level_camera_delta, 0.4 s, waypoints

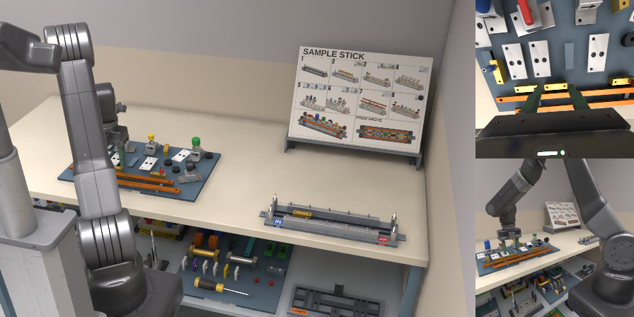R -402 879 1361, 0 100 0, 96 0 -26, 55. Base. Camera 933, -1 54 84, 100 1 0

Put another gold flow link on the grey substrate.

R501521499
